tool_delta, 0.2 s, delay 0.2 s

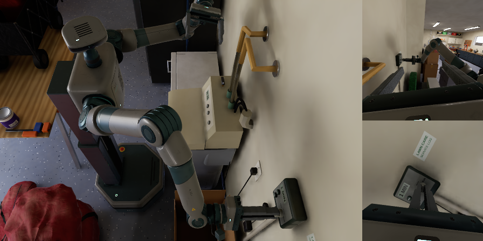R 309 900 216, 100 0 1, 0 93 -36, 11. L 92 696 859, -6 7 -100, -97 -22 4, 128. Camera 2288, 0 84 55, 100 0 0

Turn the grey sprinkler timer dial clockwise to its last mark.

R500500500500501500534 L500500500500500500500
